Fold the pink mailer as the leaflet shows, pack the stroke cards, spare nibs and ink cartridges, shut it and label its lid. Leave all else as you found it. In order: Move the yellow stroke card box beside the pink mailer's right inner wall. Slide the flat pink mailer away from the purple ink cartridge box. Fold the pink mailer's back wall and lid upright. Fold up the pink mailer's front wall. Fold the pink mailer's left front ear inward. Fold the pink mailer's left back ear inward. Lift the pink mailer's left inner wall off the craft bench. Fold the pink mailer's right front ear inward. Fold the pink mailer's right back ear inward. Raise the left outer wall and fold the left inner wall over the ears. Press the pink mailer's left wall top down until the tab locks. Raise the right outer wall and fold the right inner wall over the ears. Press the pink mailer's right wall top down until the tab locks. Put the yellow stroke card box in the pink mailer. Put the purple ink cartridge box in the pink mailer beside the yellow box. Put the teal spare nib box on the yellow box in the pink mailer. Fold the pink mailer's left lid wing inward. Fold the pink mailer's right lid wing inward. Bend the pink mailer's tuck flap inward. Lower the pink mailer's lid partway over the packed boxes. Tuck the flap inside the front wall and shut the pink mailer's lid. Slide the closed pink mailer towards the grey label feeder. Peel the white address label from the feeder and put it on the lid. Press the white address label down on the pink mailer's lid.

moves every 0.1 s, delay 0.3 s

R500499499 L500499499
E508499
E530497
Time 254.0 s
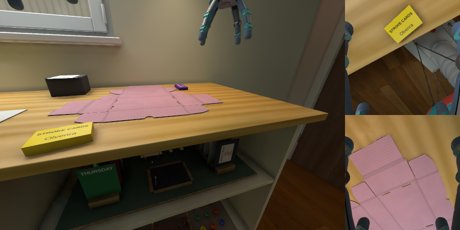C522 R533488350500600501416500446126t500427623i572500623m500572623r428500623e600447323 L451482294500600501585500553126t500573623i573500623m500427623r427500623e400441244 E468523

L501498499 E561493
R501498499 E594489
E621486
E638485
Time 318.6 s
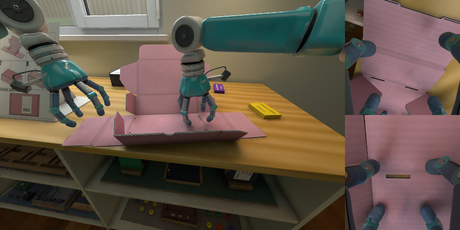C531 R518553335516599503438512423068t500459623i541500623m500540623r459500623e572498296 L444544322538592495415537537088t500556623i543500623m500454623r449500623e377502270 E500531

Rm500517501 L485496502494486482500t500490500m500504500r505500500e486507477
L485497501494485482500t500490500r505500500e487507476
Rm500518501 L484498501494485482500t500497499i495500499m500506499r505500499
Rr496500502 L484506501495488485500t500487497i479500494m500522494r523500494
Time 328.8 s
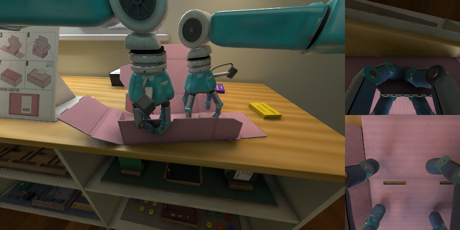C531 R525549333512599501436509424098t500454623i546500623m500565623r457500624e581498295 L491546307500600505435504424000t500506621i508500622m500493623r493500623e419489296 E500531

R552496490512500506500m500498501
R548494483517500502500m500498501
R532495468519500501500
R511497457517500501500
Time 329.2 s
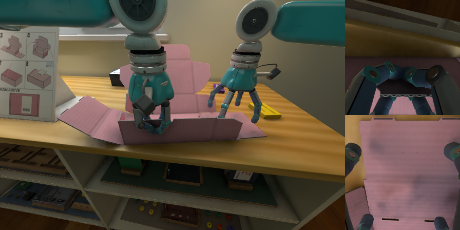C531 R548548331499599511435508424121t500434623i566500624m500568623r435500623e609499285 L490546307500600505435504424000t500506621i508500622m500493623r493500623e419489295 E500531

R485499472511499501500
R467501497505499501500
R469501519499500500500
R479501531494500499500
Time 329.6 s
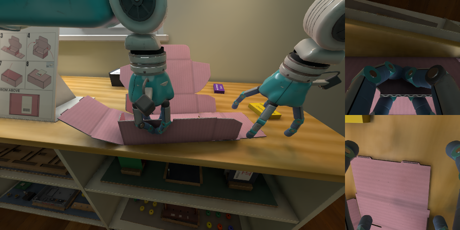C531 R554546318497594535435525428120t500433623i566500623m500567623r434500623e623500274 L490546307500600506435504424000t500506621i508500622m500493623r493500623e419489296 E500531

R478501529488500499500
R469500521484500499500
R464500510485500499500
R469500502488500500500m500503499
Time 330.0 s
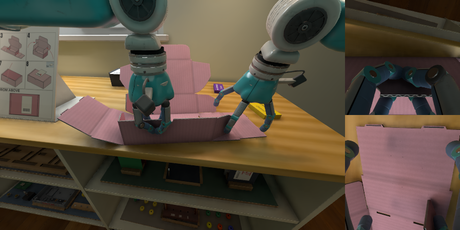C531 R542547328498596527435519426118t500433623i566500623m500565624r434500623e609501284 L490546307500600506435504424000t500506621i508500622m500493623r493500623e419489296 E500531

R501500501491500500500m500503499
R534500503494501500500m500504499
R550500504495501500500m500503499
R549500506495500500500m500501500
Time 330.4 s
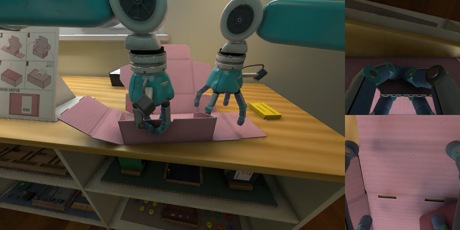C531 R533547330500600508436506423118t500433623i566500623m500565624r434500623e597500290 L491546307500600505435504424000t500506621i508500622m500493623r493500623e419489296 E500531

R537500518m500499500
R522500532498500499500
R507499543
R495500542
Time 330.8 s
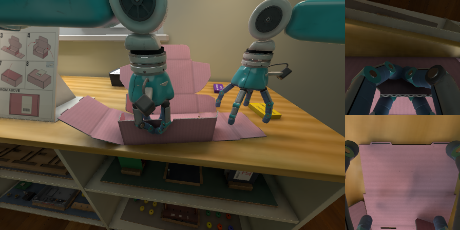C531 R553548334500600501435501424121t500433623i566500623m500568623r434500623e607498286 L490546307500600506435504424000t500506621i508500622m500493623r493500623e419489296 E500531

R482500519
R475499493
R484499474
R495500466t500496500i504500500m500504500r495500500
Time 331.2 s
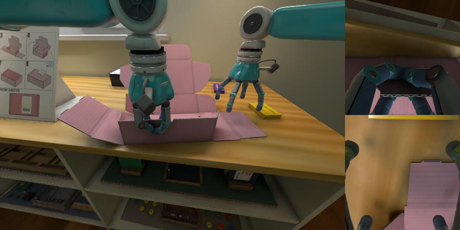C531 R551548349500600500436500424120t500433623i566500623m500566623r434500623e596496292 L490546307500600505435504424000t500506621i508500622m500493623r493500623e419489295 E500531

R494501464t500490497i511500497m500511497r489500498
R486503467r492500498
R475504478i506500498m500506498r495500499
R467502490
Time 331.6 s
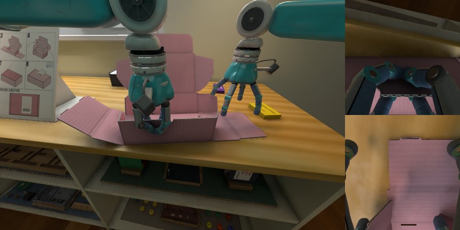C531 R546546337500600502434501425126t500429623i571500623m500571623r425500621e602498289 L490546307500600506435504424000t500506621i508500622m500493623r493500623e418489296 E500531

R465503494499499500500t500499500
R466506494
R469508496r493500496
R476506498t500506502i495500502m500498501r504500500
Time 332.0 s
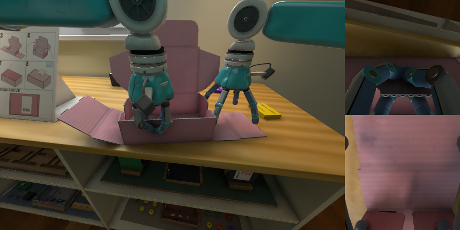C531 R535548330500600501434501424126t500423620i577500621m500576621r426500623e596501290 L490546307500600505435504424000t500506621i508500622m500493623r493500623e419489296 E500531

R492499500t500513503i487500503m500490502r516500502
R508490501t500512502i488500502m500489501r512500502
R513484502i489500500m500488500r512500500
R509481502t500508500i489500500m500489500r511500500
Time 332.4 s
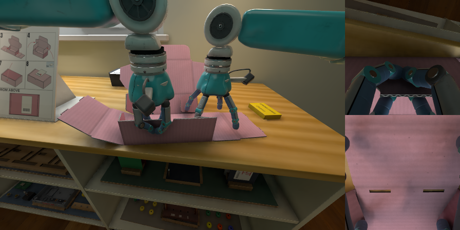C531 R526550329500600500435500424126t500429622i572500623m500571623r430500623e588502292 L491546307500600505435504424000t500506621i508500622m500493623r493500623e419489296 E500531

R503479503t500507500i488500500m500489500r511500500
R498478503t500506500i488500500m500489500r512500500
R496481505500498500500t500506500i488500500m500489500r512500500
R495484507500495500500t500507500i488500500m500489500r512500500
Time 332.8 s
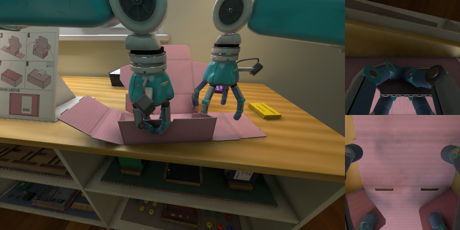C531 R529542330500600500435500424101t500441623i557500623m500555624r445500623e591498293 L490546307500600506435504424000t500506621i508500622m500493623r493500623e419489296 E500531

R496487509500493500500t500508500i488500500m500489500r512500500
R496490509500492500500t500509500i488500500m500488500r512500500
R495491510500491500500t500509500i489500500m500493500r505500500
R495492510500491500500t500509500i495500500m500494500r505500500
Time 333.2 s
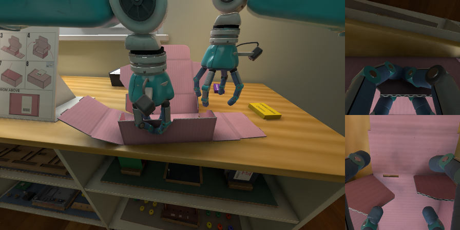C531 R528535333500600500440501420079t500449623i543500623m500542624r459500623e589494295 L490546307500600506435504424000t500506621i508500622m500493623r493500623e419489296 E500531

R495492510500491500500t500512500i496500500m500496500
R495492510500491500500t500503500i494500499m500494499r506500499
R495492511500491500500t500514496i477500492m500477492r523500492
R496493510500492500500t500504499i498500499m500498499r502500499
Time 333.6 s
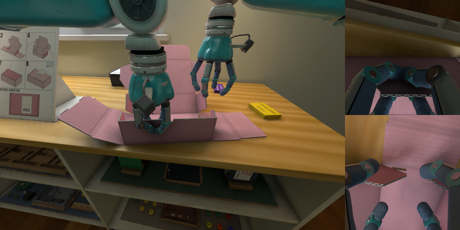C531 R525532337500600500452500412059t500461624i534500623m500534624r467500623e585490296 L490546307500600506435504424000t500506621i508500622m500493623r493500623e419489296 E500531

R498495506t500515496i486500495m500486495r514500495
R500499502500499500500t500498501i511500503m500511503r489500503
R500500500t500496502i510500503r490500503
hold
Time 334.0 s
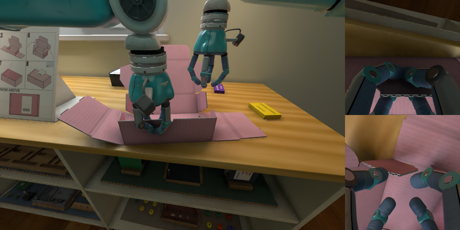C531 R524529340500600500462500408039t500470622i522500620m500522621r478500620e581488297 L490546307500600505435504424000t500506621i508500622m500493623r493500623e419489296 E500531

R500501500t500499501i502500501m500502501r498500501
R501512499t500504499i493500499m500493499r507500499
R501523498t500503500i497500500m500497500r503500500
R501526499t500505500i496500500m500496500r504500500
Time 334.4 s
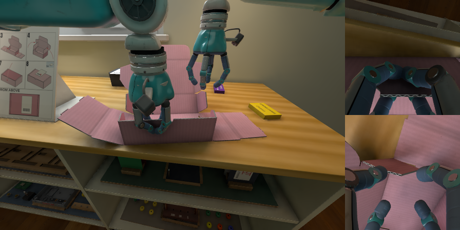C531 R523529340500600500462500408049t500468623i530500623m500530623r470500623e581488298 L490546307500600506435504424000t500506621i508500622m500493623r493500623e419489296 E500531

R500524500i497500501m500496501r504500501
R500521500t500504500i496500500
R500516500t500504500i495500500m500495500r505500500
R501509500t500504500i495500500m500494500r506500500
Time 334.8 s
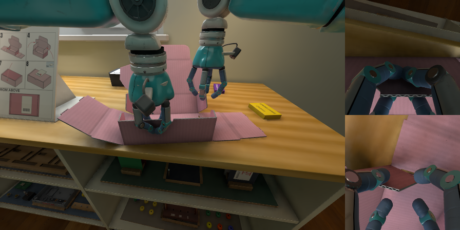C531 R524539340501600500462500408039t500473623i526500623m500526623r474500623e581492297 L490546307500600505435504424000t500506621i508500622m500493623r493500623e419489296 E500531

R500502500t500504500i495500500m500494500r506500500
Rt500505500i495500500m500495500r506500500
R499499500t500505500i495500500m500494500r506500500
Rt500505500i495500500m500494500r506500500
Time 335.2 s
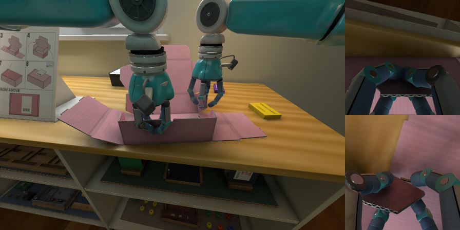C531 R524545340500600500462500408028t500478623i520500623m500520623r480500623e581496296 L490546307500600505435504424000t500506621i508500622m500493623r493500623e419489296 E500531

R499499500t500505500i495500500m500494500r506500500
Rt500505500i495500500m500494499r506500499
Rt500501500i495500500m500494499r506500499
Rt500499500i494500500m500499499r506500500
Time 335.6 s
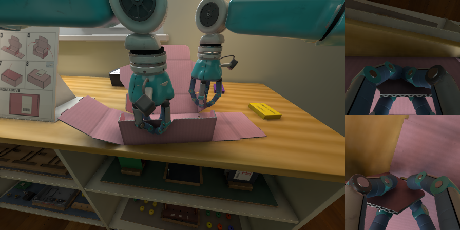C531 R523545340500600500462500408016t500484623i515500623m500513624r487500624e581496296 L490546307500600505435504424000t500506621i508500622m500493623r493500623e419489296 E500531

Ri494500500r505500500
Rt500502499i498500499m500497499r502500499
Rt500508497i492500495m500489495r508500495
Rt500513494i485500490m500482490r515500490
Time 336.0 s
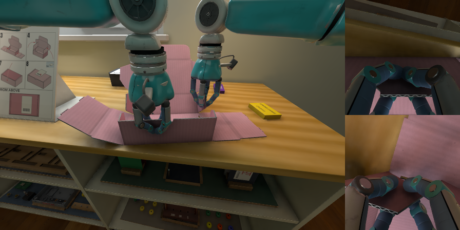C531 R523545340500600500462500408014t500484624i510500624m500512624r493500624e581496296 L490546307500600506435504424000t500506621i508500622m500493623r493500623e419489296 E500531

Rt500515492i480500487m500479487r519500487
R499500498504500500500t500513493 L501509500498500501500
R499501494512500501500i482500488r518500487 L501509502494500500500
R500503491517499501500e523505494 L501509503494499500500
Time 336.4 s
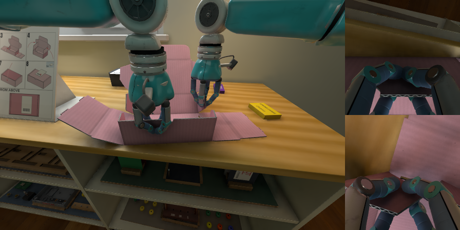C531 R523545340500600500462500408008t500487623i508500623m500509623r495500623e581496296 L490546307500600505435504424000t500506621i508500622m500493623r493500623e419489296 E500531

R499504490518499501500 L501509502497499500500
R498505490517500501500
R499506490517499501500
R499507491518499501500
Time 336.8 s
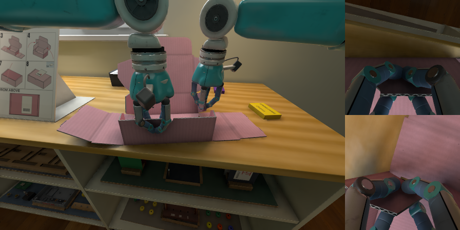C531 R523546337499597523462521410008t500487623i508500623m500509623r495500622e589498293 L490546308500600499435499424000t500507621i508500622m500493623r493500623e419490296 E500531

R498508491518499501500
R498508492516499501500
R498507495514499500500
R498507497513499498500
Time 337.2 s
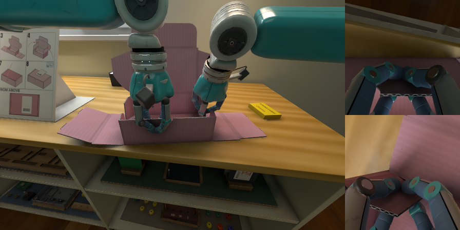C531 R523549334497589546461541418008t500487623i508500623m500509623r495500622e594501291 L490546308500600499435499424000t500507621i508500622m500493623r493500623e419490296 E500531

R498508498513500498500
R498506499509500498500
R498504500504499498500
hold
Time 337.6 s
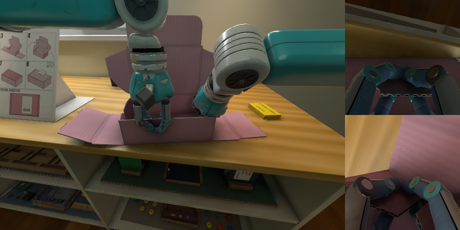C531 R523551333497575566460560431009t500487623i508500623m500509623r495500622e596507288 L490546308500600499435499424000t500507621i508500622m500493623r493500623e419490296 E500531

hold
L501508501t500477483i468500472m500533470r534500469
L501506501t500492495i487500493m500514492r514500492
L501505500501500500500t500501500i501500500m500499500r499500500
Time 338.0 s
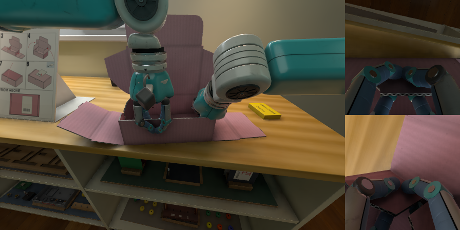C531 R523551333498573568460562432009t500487623i508500622m500509623r495500622e596508288 L490546308500600499435500424000t500507621i508500622m500493623r493500623e419490296 E500531

L501500500
L498480499501502501500t500501500i501500500m500499500r499500500
L493461498501507500500t500502499i502500499m500498499r498500499
R500504500 L482460500503515497500t500507499i507500499m500491499r491500499
L471472501506522495500t500518499i518500499m500481498r482500499
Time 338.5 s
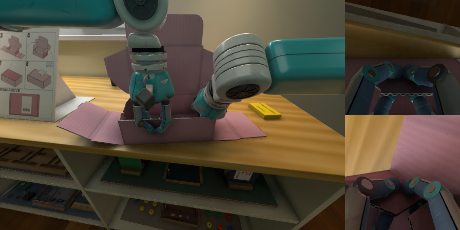C531 R522551333497573568460562432009t500487623i508500623m500509623r495500622e596507287 L490545307500600500435500424005t500510622i510500623m500491624r491500624e419488296 E500531

L463486502508528494500t500524501i524500501m500475500r476500500e451489486
L458494503509530493500t500520501i522500501m500478500r478500500e446492479
L455498504510531494500i514500501m500486501
L455500506512531495500r493500500
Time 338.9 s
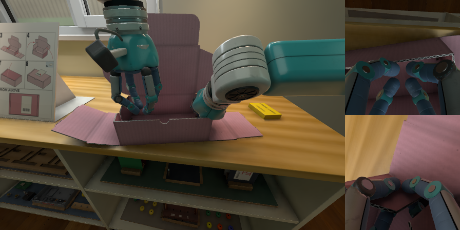C531 R522551333497572569461562432008t500487623i508500623m500509623r495500622e595508287 L481531308506600506418508444030t500523622i521500622m500479622r480500623e403481293 E500531

L455502508514530496500
L455504508515530497500m500499500
L455504509515530498500
L456504511515530498500
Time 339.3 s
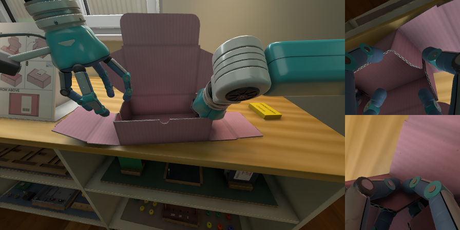C531 R522551333497572569461563433008t500487623i508500623m500509623r495500622e595508287 L462531310520597517403521490063t500538623i538500623m500462623r462500623e379479278 E500531

L456504511515530497500
L457504511515528496500
L461510508512523492500
L464517505508517488500
